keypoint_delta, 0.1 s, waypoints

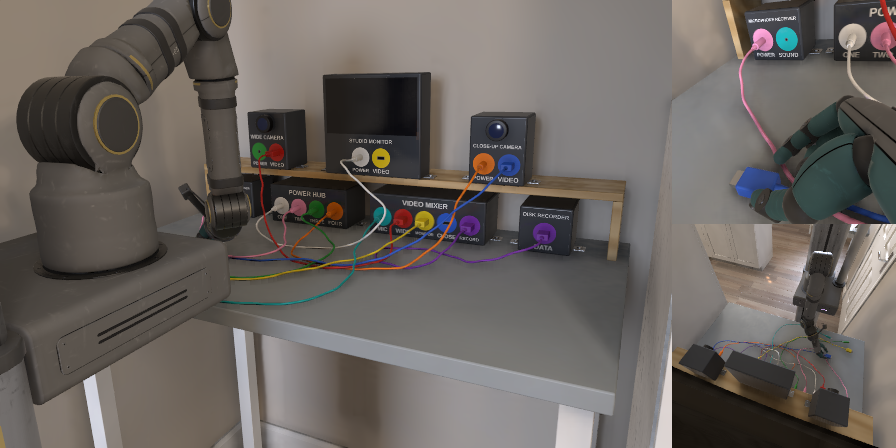R -279 340 1068, -71 61 33, 45 4 89, 15, tips 13 20 104, 13 59 105, 5 37 62. Base. Camera 363, -1 28 96, 100 3 0

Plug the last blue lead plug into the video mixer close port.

R487512505499501498504501506t500500500i499500500m500500501 B500500500
